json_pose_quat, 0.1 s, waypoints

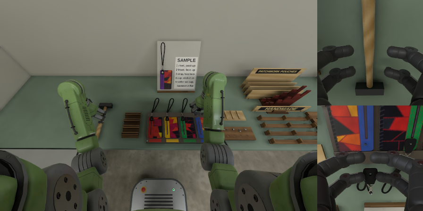R 506 -240 900, 0 0 -100, 0 100 0, 5, tips 18 -14 129, 18 8 127, -18 17 131, -18 -17 131. L 458 362 892, -1 1 -100, 4 100 1, 45, tips 18 31 131, 18 -31 131, -18 -30 130, -18 31 130. Base. Head 0 54. Camera 105 0 1533, 58 0 -81, 0 -100 0
{"right": {"position": [0.506, -0.240, 0.900], "rotation": [0.001, 0.002, 1.000, -0.002], "gripper": 0.005, "thumb": [0.018, -0.014, 0.129], "index": [0.018, 0.008, 0.127], "middle": [-0.018, 0.017, 0.131], "ring": [-0.018, -0.017, 0.131]}, "left": {"position": [0.458, 0.362, 0.892], "rotation": [0.007, -0.020, -1.000, -0.003], "gripper": 0.045, "thumb": [0.018, 0.031, 0.131], "index": [0.018, -0.031, 0.131], "middle": [-0.018, -0.030, 0.130], "ring": [-0.018, 0.031, 0.130]}, "base": [0.000, 0.000, 0.000], "head": [0.001, 0.950]}

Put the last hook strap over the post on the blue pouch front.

{"right": {"position": [0.480, -0.248, 0.875], "rotation": [-0.001, -0.019, 1.000, 0.002], "index": [0.018, 0.007, 0.127], "middle": [-0.018, 0.008, 0.126], "ring": [-0.018, -0.008, 0.126]}, "left": {"position": [0.460, 0.362, 0.892], "rotation": [0.007, -0.023, -1.000, -0.004], "gripper": 0.046, "thumb": [0.018, 0.031, 0.130], "index": [0.018, -0.032, 0.130], "middle": [-0.018, -0.031, 0.130], "ring": [-0.018, 0.032, 0.130]}, "head": [0.005, 0.949]}
